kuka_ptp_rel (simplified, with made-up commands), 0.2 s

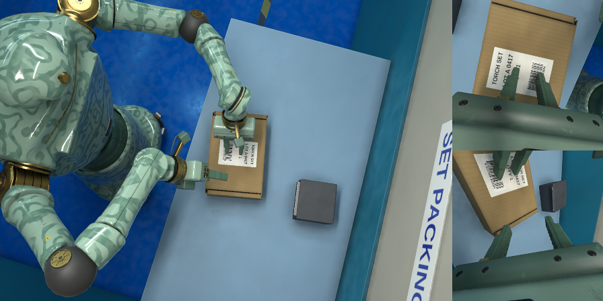R joints 143 28 -128 128 -140 67 -4, 538 -104 180, 69 10 -72, 71 10 70, 60. L joints 79 17 -57 87 105 -103 9, 573 -4 104, 10 -46 -88, -99 -13 -4, 30. Torso joints 226. Base. Camera 608 -219 1241, -5 18 -98, 98 21 -1

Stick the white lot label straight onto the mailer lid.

R: PTP_REL {A1 2.23, A2 2.38, A3 -1.33, A4 0.20, A5 2.11, A6 -2.21, A7 -2.10}
L: PTP_REL {A1 -1.27, A2 0.77, A3 -0.48, A4 2.48, A5 -1.08, A6 0.69, A7 1.06}
